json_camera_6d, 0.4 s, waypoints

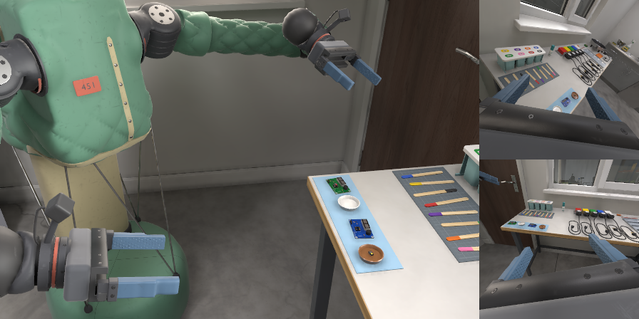R -105 139 603, 94 7 33, 30 27 -91, 110. L 271 -174 987, 60 69 -40, -70 20 -69, 110. Camera 658, 0 -84 -55
{"right": {"position": [-0.105, 0.139, 0.603], "rotation": [0.154, -0.959, -0.236, 0.299, 0.273, -0.914], "gripper": 0.110}, "left": {"position": [0.271, -0.174, 0.987], "rotation": [0.395, -0.692, -0.604, -0.697, 0.202, -0.688], "gripper": 0.110}}

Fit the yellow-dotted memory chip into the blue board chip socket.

{"right": {"position": [-0.039, 0.115, 0.686], "rotation": [0.268, -0.914, -0.304, 0.231, 0.368, -0.901], "gripper": 0.070}, "left": {"position": [0.270, -0.089, 0.934], "rotation": [0.702, -0.541, -0.463, -0.404, 0.233, -0.885], "gripper": 0.070}}
